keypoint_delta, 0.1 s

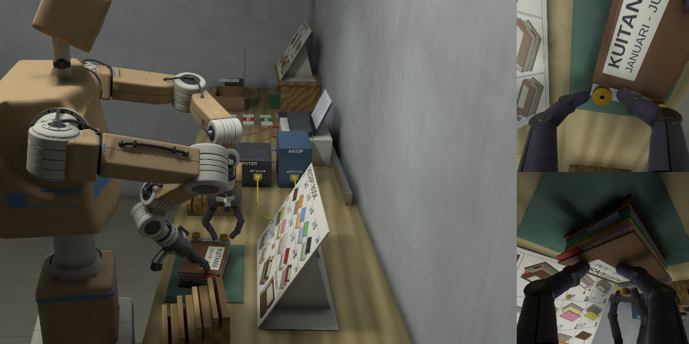R -135 794 1322, 46 76 45, -70 0 71, 31, tips 0 -24 146, 0 24 146. L -80 781 1456, 0 100 0, -97 0 -22, 33, tips 0 25 146, 0 -24 146. Base. Camera 859, 1 37 93, 100 -2 0

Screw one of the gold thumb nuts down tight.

R500504501501501495495500502t500499501i500503501 L501501501514501504486501497t500495499i500506499 B500500500
